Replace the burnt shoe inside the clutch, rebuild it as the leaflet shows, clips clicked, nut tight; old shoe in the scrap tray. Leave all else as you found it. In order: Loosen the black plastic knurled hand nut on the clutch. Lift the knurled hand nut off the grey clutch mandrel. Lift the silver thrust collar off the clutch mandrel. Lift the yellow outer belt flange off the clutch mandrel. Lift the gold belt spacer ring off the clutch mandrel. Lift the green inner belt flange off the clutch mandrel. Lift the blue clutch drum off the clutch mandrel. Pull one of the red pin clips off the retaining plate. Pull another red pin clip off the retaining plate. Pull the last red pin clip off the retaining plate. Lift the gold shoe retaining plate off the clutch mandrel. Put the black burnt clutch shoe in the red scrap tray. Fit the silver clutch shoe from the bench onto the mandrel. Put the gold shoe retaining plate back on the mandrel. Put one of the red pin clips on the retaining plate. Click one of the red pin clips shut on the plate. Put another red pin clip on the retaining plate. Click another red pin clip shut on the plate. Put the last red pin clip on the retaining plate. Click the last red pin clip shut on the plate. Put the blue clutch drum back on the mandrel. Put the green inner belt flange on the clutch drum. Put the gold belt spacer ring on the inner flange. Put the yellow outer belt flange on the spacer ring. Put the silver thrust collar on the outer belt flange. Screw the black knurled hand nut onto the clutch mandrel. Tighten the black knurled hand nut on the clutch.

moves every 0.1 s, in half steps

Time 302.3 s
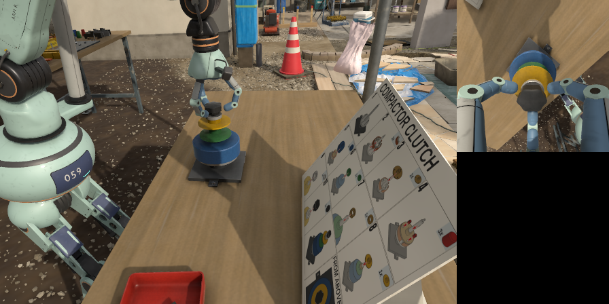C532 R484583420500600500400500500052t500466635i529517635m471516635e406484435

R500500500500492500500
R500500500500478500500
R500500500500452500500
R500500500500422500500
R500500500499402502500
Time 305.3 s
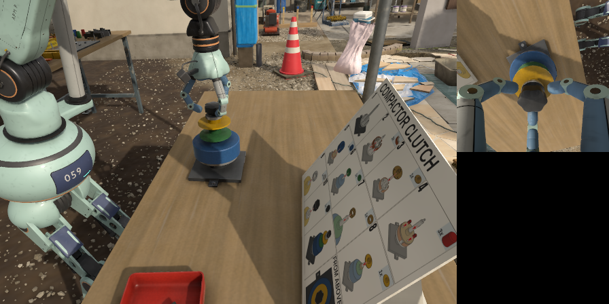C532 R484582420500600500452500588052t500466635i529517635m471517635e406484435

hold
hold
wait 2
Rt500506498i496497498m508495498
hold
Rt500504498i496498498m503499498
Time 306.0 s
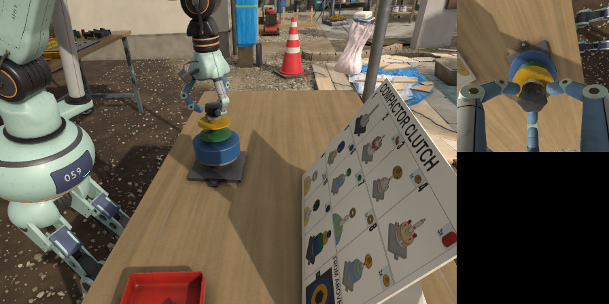C532 R484583420500600500450500587043t500471634i527515633m475514634e406484435

Ri496498499m502500499
Ri495497500
Rt500498500m501499499
Rt500501499i495497497m508495496
Rt500505498i491495494m512493493
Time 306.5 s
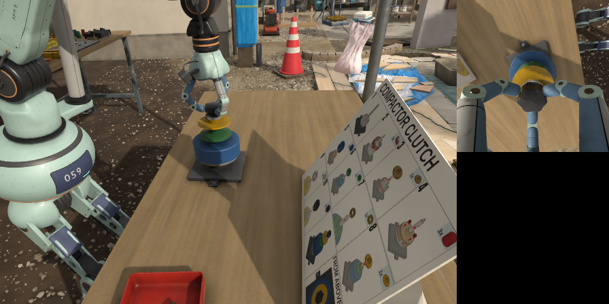C532 R484583420500600500450500587039t500471632i522513632m476513633e406484435

R500500500500508500500t500507497i490494493m514492492
R501500498500524500500t500507497i488494492m514492491
R499500497501550498500t500508496i486493491m515491490
R499500497501578498500t500509496i485493490m517490489
R499500497500598500500i484492490
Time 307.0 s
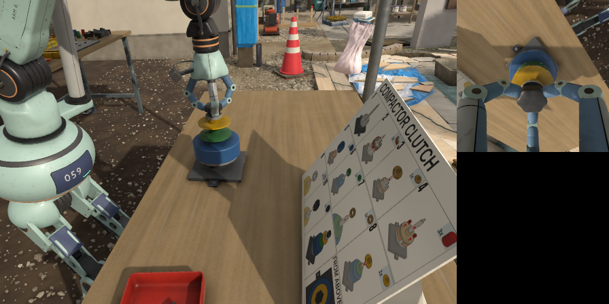C532 R484583420500600500493500600036t500473632i522512631m477513632e406484435

R499500497502606501500
R499498497503606499500
R499498497501604498500
R499498497500606500500
R497498498501606498500
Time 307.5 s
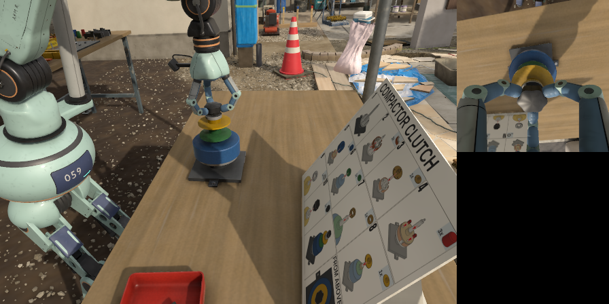C532 R484583420500600499579500562036t500473632i522512631m478513632e406484435

R497498498501608498500
R497498498503606499500
R497498498503606499500
R497498498501608498500
R497498498500606500500
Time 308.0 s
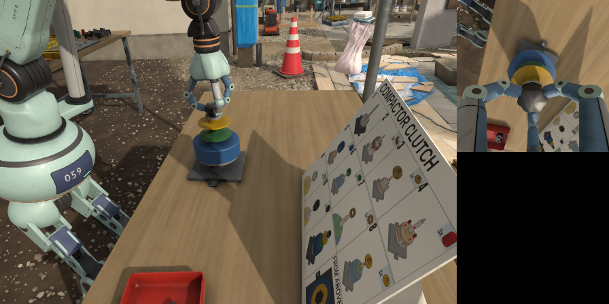C532 R485583420500600500595500468036t500473632i522512632m478513632e406484435

R497498498501604498500
R496498499501606498500
R496498499501606498500i483493490
R496498499500606500500
R497498501500606500500
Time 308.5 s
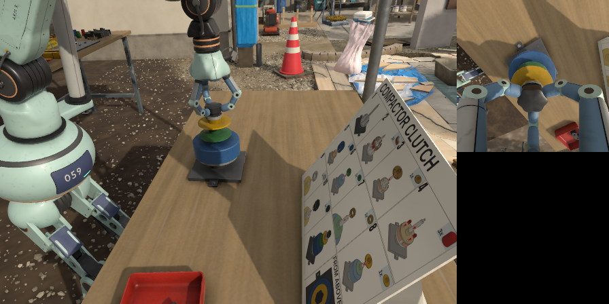C532 R484583420500600500527500404036t500473632i523512632m478513632e406484435

R497498501501606498500
R497498501501606498500
R497498501500604500500
R497498501500604500500
R497498501500608500500i483494490m515490490
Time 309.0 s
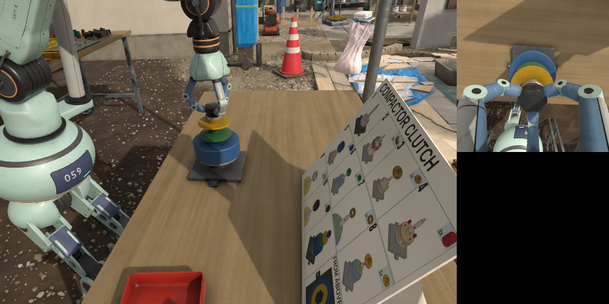C532 R484583420500600500435500424036t500473632i522512632m478513632e406484435

R499498502500606500500
R499498502500604500500
R499498502501606498500
R499498502501582498500
R500498500500538500500t500508496i484494491
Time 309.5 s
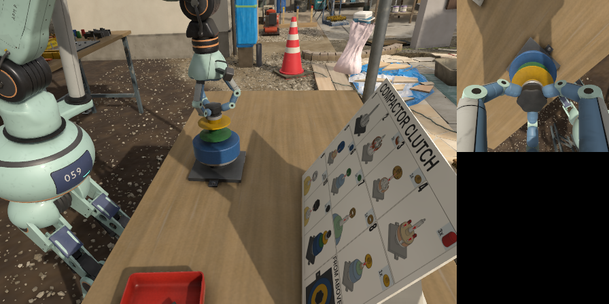C532 R484583420501600500400501499036t500473632i522512632m478512632e406484435

Rt500507497i487496493m514492492
Rt500504498i489497495m511494494
R500498500500500500500
Rt500502499i494498497m506497497
Rt500501500i499500500m501500500
Rt500498500i502501500m499501500
Rt500496500i503502500m497502500
Rt500493503i506504502m494503502
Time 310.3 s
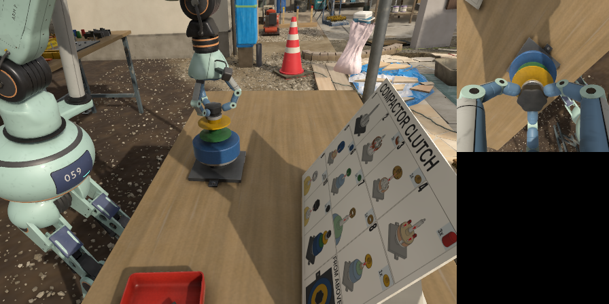C532 R484583420500600500400500501043t500469633i524514632m475514633e406484435

Rt500496502i506504502m494504502
Rm496502502
Ri502501501m499501500
R500500500500492500500
R500500500500476500500
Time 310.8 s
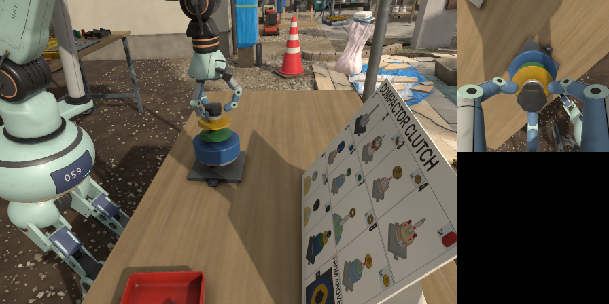C532 R484583420500600500400500496052t500466634i530517635m470517635e406484435

R500500500500452500500
R500500500499422502500
R500500500499402502500
R500500500500396500500
R500500500500396500500
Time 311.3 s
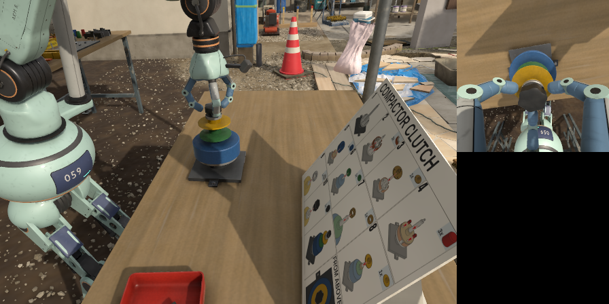C532 R484583420500600500433500426052t500466634i530517635m471517635e406484435

R500500500498394499500
R500500500498396499500
R500500500499396502500
R500500500499396502500
R500500500500396500500
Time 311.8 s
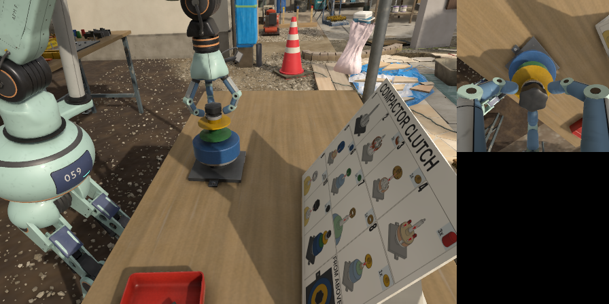C532 R484583420500600500525500403052t500466634i530517635m471517635e406484435

R500500500500396500500
R500500500499396502500
R500500500499396502500
R500500500500396500500
R500500500500396500500
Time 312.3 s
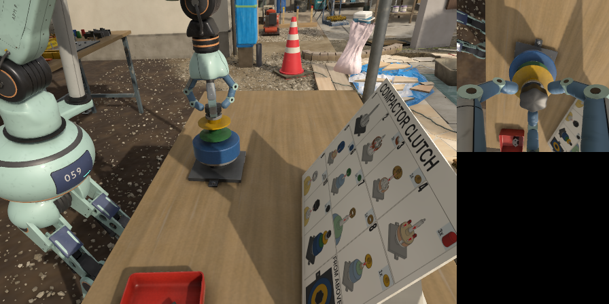C532 R484583420500600500594500466052t500466634i530517635m471517635e406484435

R500500500498396499500
R500500500497394501500
R500500500499396502500
R500500500499394502500
R500500500500396500500
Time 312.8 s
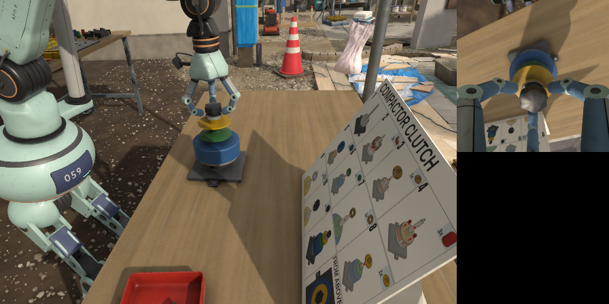C532 R484583420500600500580500560052t500466634i530517635m471517635e406484435

R500500500500398500500
R500500500499398502500
R500500500497394501500
R500500500498394499500
R500500500500396500500
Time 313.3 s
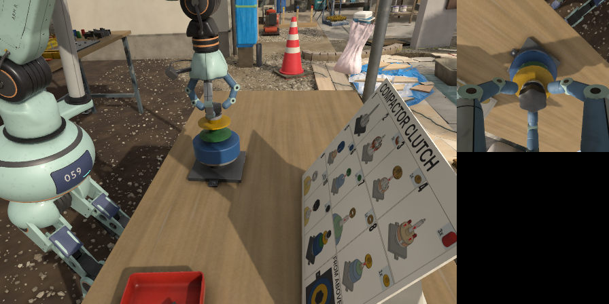C532 R484583420500600500495500600052t500466634i530517635m471517635e406484435

R500500500499396502500
R500500500499418502500
R500500500500462500500
hold
hold
Rt500506498i495497498m505497498
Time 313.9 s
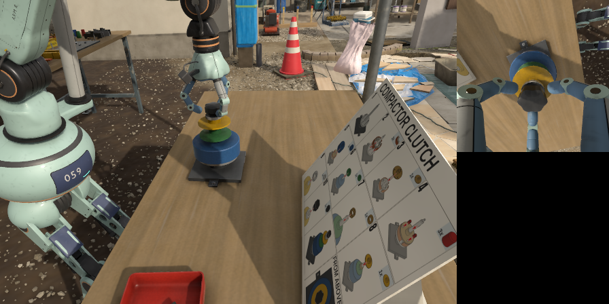C532 R484583420500600500450500587052t500466634i530517635m471517635e406484435

hold
Ri496498498
Ri495497499m505497499
hold
Ri496498500m501500500
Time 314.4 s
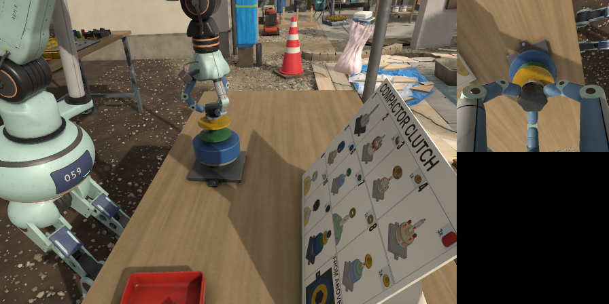C532 R484583420500600500451500587039t500471633i523513633m476514633e406484435

Rt500502500i499500500
Rt500507498i493496496m508496496
Rt500511495i488493492m514492492
Ri487493492m515492492
R500500500500502500500m513492492
R500500500500516500500
R500500500500534500500
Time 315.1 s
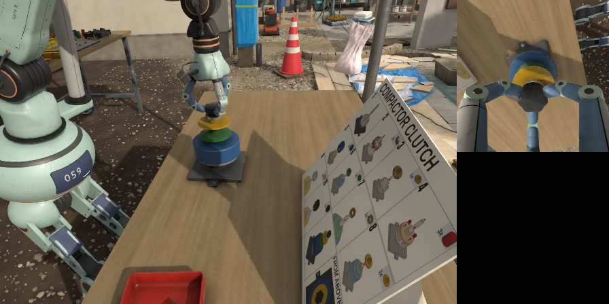C532 R484583420500600500455500589036t500474632i522513632m477514632e406484435

R500500500500564500500
R500500500501590498500
R500500500501602498500t500510495i487493492m514491492
R498500499502604501500t500511494i485492491m515490490
R500500500502604501500t500512494i483491490m517489489
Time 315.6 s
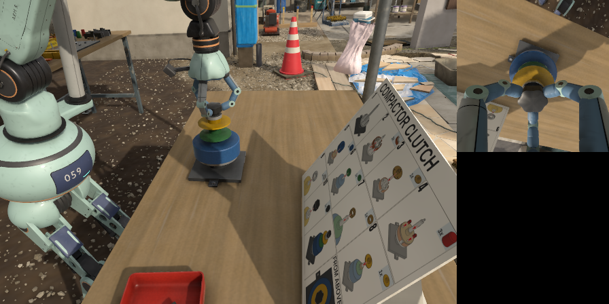C532 R484583420500600500541500591036t500474632i522513632m477514632e406484435

R500500500501606498500t500513493i483490489m518489488
R500500500501604498500
R500500500503604499500m517489489
R498500499503606499500
R498500499500606500500
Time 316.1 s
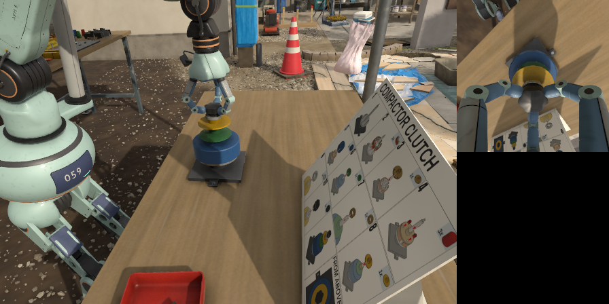C532 R484583420500600500599500516036t500475632i522513632m477514632e406484435

R499500497500604500500
R499500497501604498500
R499500497501604498500t500512494i483491490
R498500499501604498500
R498500499501604498500
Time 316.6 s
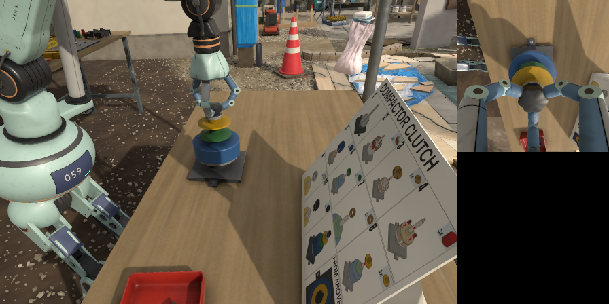C532 R484583420500600500576500434036t500475632i522513632m477514632e406484435

R497500498501606498500m516490490
R497500498500604500500
R497500498500604500500
R497500498501604498500t500511494i484492490
R497500498501606498500
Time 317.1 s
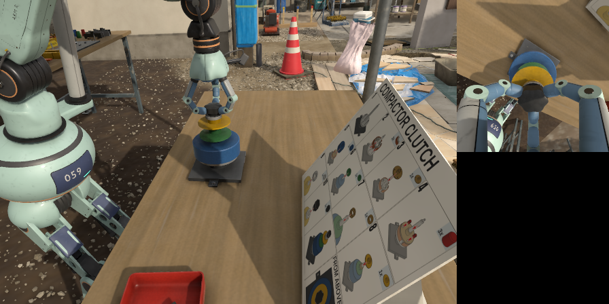C532 R484583420500600500477500403036t500474632i522513632m478514632e406484435

R497500498500604500500m514490491
R498500499500604500500
R497500501500606500500i484493491
R497498501500604500500
R497498501500604500500
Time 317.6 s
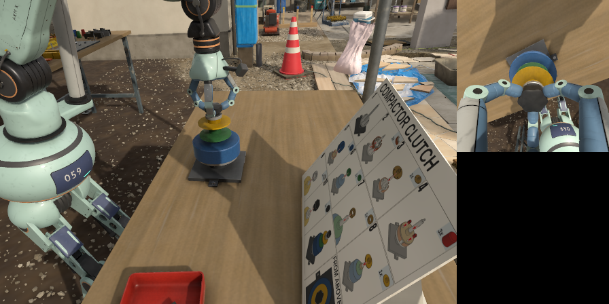C532 R484583420500600500410500456036t500474632i522513632m477513632e406484435

R497498501501596498500
R497498501501562498500
R497498501500522500500
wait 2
Rt500509496i488495494m511493494
Rt500503498i496498498m504498498
Rt500499500i501500500m499500500
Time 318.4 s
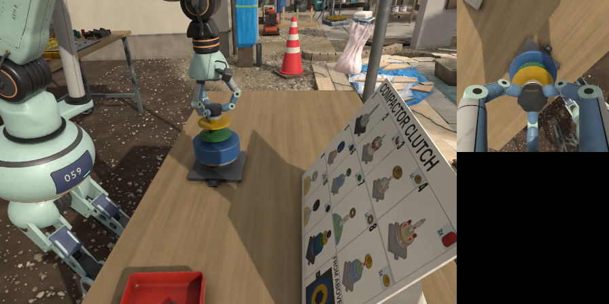C532 R484583420500600500400500501038t500473633i523513632m476513632e406484435

Rt500497500i503502500m498501500
Rt500495500i504503500m496502500
Rt500493502i507505502m494504503
Rt500495502i505503502m496503502
Rt500498502
R500500500500498500500
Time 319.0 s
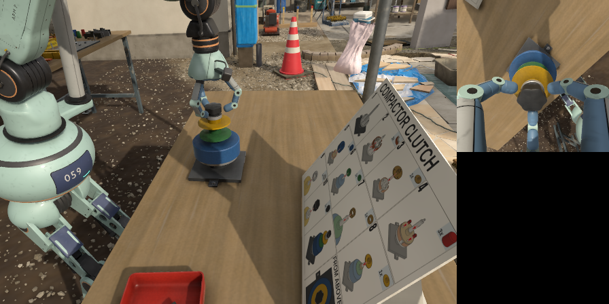C532 R484583420500600500400500501052t500465635i529517634m471517635e406484435

R500500500500484500500
R500500500500466500500
R500500500500436500500
R500500500499410502500
R500500500499398502500
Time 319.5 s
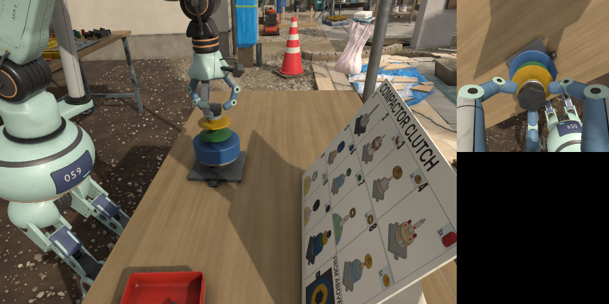C532 R484583420500600500410500456052t500466635i529517634m471517635e406484435

R500500500500396500500
R501500498500394500500
R500500500498396499500
R500500500498396499500
R500500500500396500500
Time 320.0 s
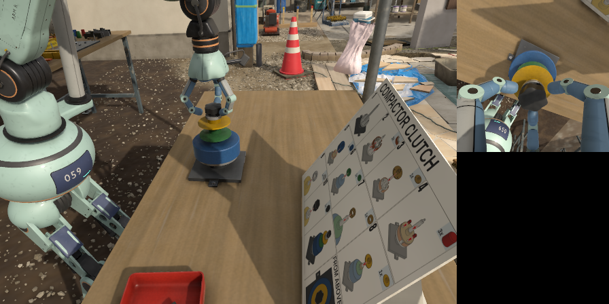C532 R484583420501600500486500401052t500466635i529517634m471517635e406484435

R500500500499396502500
R500500500499396502500
R500500500499394502500
R500500500500394500500
R500500500500396500500
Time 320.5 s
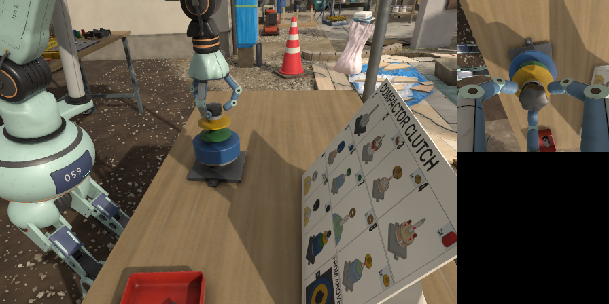C532 R484583420500600500575500434052t500466635i529517634m471517635e406484435

R500500500500398500500
R500500500499396502500
R500500500497396501500
R500500500498396499500
R500500500500394500500
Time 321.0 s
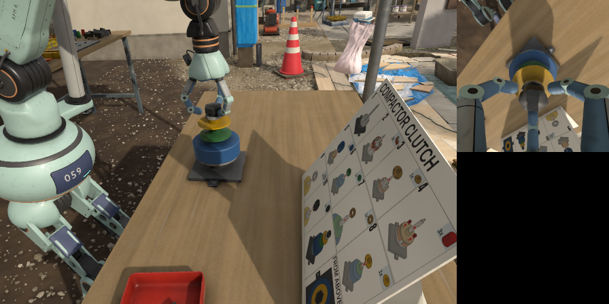C532 R484583420500600500597500525052t500466635i529517634m471517635e406484435

R500500500499396502500
R500500500499396502500
R500500500500396500500
R500500500500396500500
R500500500497396501500
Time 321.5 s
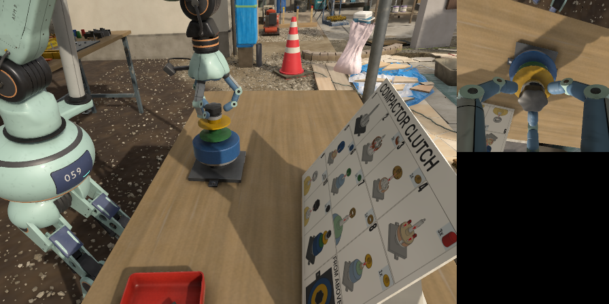C532 R484583420500600500533500594052t500466635i529517634m471517635e406484435

R500500500497396501500
R500500500500396500500
R500500500500404500500
R500500500500440500500
R500500500500478500500
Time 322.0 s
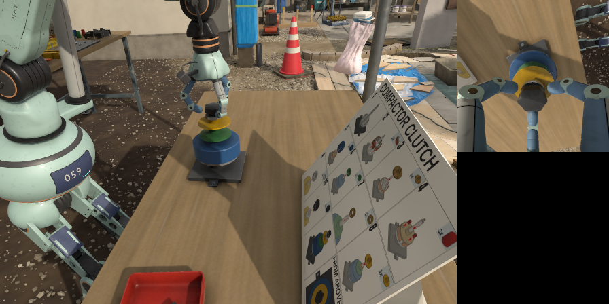C532 R484583420500600500452500588052t500466635i529517634m471517635e406484435

hold
hold
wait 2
Rt500507497i491495498m509495498
hold
Rt500505498
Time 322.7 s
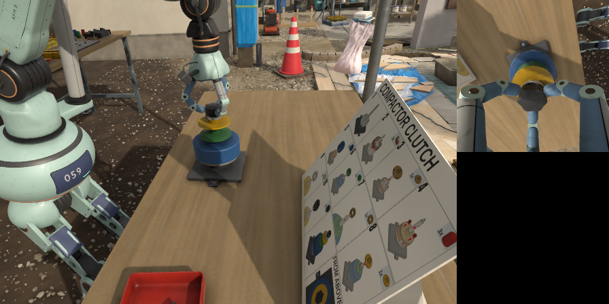C532 R484583420500600500451500587039t500472633i523513633m476514634e406484435

Rt500498501i499499499m502499499
Rt500506497i487492491m514492490
Rt500517490i475486480m526485479
Rt500523485i470483472m531482470
Rt500520488i473485476m529484475
R501498498500508500500t500518489i474486478m528485477
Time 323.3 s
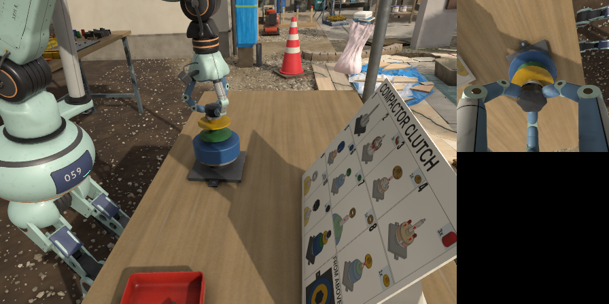C532 R484583420500600500451500587036t500473632i521512631m477513632e406484435

R501500498500522500500t500517491i475486480m527485479
R501500498500548500500t500516492i476487482m525486481
R501500498500580500500t500515492i477487483m524487482
R499500497501598498500t500514493i478488484m523487483
R499500497501604498500t500513493i479488485m523488484
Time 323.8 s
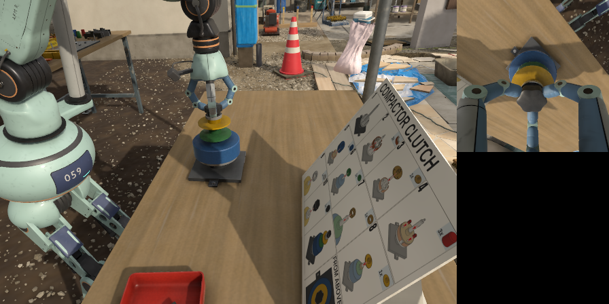C532 R484583420500600499493501600036t500473632i521512631m477513632e406484435

R499500497503606499500m522488484
R499500497503606499500t500512494i480489486m522488485
R499500497500606500500
R498500496500606500500
R498500496501606498500
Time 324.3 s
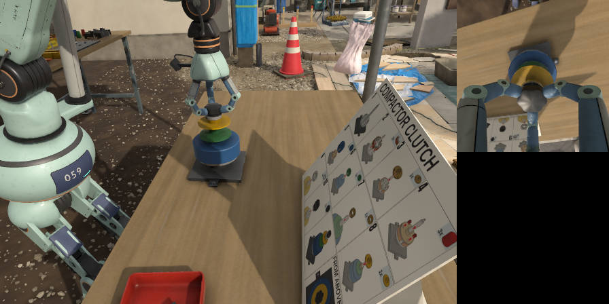C532 R484583420500600499584500554036t500473632i521512632m477513632e406484435

R498500496501606498500
R497500498501606498500
R497500498501606498500
R497500498503604499500
R497500498503606499500
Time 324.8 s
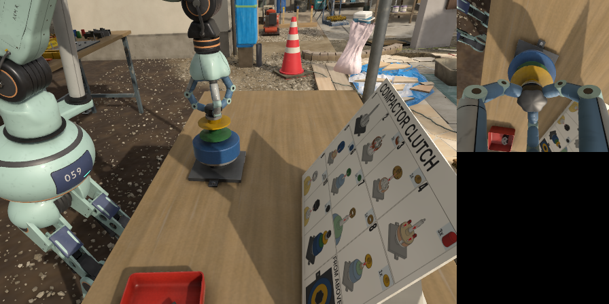C532 R485584420500600500592500461036t500473632i522512632m478513632e407484435

R496500499500606500500
R496500499500604500500
R496500499501606498500
R496500499501606498500
R496500499500606500500
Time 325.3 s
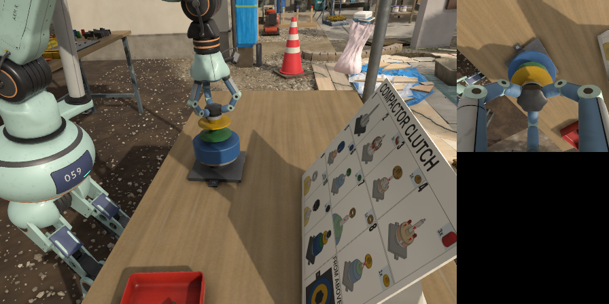C532 R485584420500600500519500402036t500473632i522512632m478513632e406484434

R497500501500604500500
R496500502501604498500i479490485m521489486
R497500501501606498500
R499500502500606500500
R499500502500606500500
